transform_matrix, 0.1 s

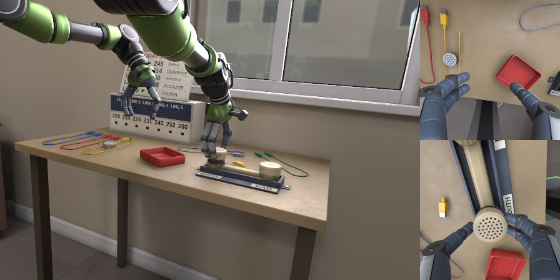R 500 -164 866, 0 0 -100, -100 4 0, 49, tips 0 -33 145, 12 32 147, -12 32 146. L 487 118 938, 0 0 -100, 18 -98 0, 70, tips 0 44 145, 12 -43 146, -12 -43 146. Base. Camera -193 -509 1066, 86 46 -21, 49 -87 8
right matrix: -0.041 -0.999 0.000 0.500 -0.999 0.041 0.000 -0.164 0.000 0.000 -1.000 0.866; gripper: 0.049; thumb: 0.000 -0.033 0.145; index: 0.012 0.032 0.147; middle: -0.012 0.032 0.146
left matrix: 0.984 0.176 0.000 0.487 0.176 -0.984 0.002 0.118 0.000 -0.002 -1.000 0.938; gripper: 0.070; thumb: 0.000 0.044 0.145; index: 0.012 -0.043 0.146; middle: -0.012 -0.043 0.146
base: 0.000 0.000 0.000

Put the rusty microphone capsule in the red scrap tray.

right matrix: -0.042 -0.999 0.001 0.500 -0.999 0.042 0.001 -0.164 -0.001 -0.001 -1.000 0.871; gripper: 0.034; thumb: 0.000 -0.007 0.137; index: 0.012 0.011 0.141; middle: -0.012 0.011 0.141
left matrix: 0.984 0.176 0.000 0.487 0.176 -0.984 0.002 0.118 0.000 -0.002 -1.000 0.939; middle: -0.012 -0.042 0.147
